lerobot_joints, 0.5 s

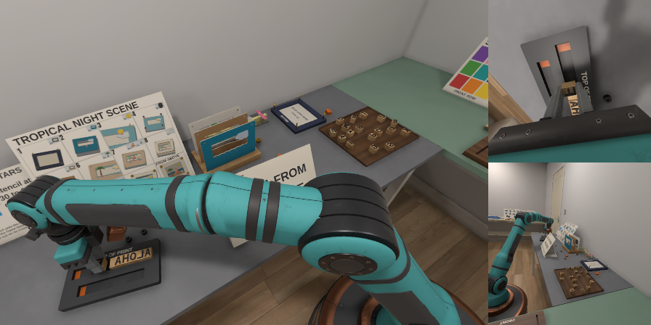R joints -43 30 70 9 84 153, 670 627 46, -17 6 -98, 92 -35 -18, 24. Base. Camera 253 432 632, 57 -37 -73, -59 -80 -6
{"j1.pos": -43.5, "j2.pos": 30.4, "j3.pos": 70.3, "j4.pos": 9.3, "j5.pos": 83.6, "j6.pos": 153.2, "grip.pos": 22, "forward.pos": 0.0, "left.pos": 0.0, "turn_left.pos": 0.0}

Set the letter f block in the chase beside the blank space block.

{"j1.pos": -43.3, "j2.pos": 30.3, "j3.pos": 71.1, "j4.pos": 9.3, "j5.pos": 83.0, "j6.pos": 152.9, "grip.pos": 0, "forward.pos": 0.0, "left.pos": 0.0, "turn_left.pos": 0.0}
